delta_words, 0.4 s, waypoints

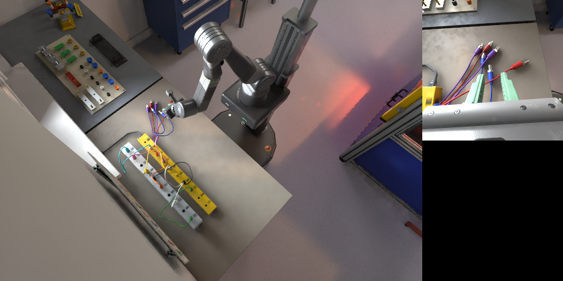R -169 1189 690, -48 76 44, 68 0 74, 29. Base. Camera 1302, 4 92 40, 100 -5 0

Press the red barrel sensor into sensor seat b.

R right 20 up 8 away 63 tipaway 7 cw 25 tipleft 3 B500500500
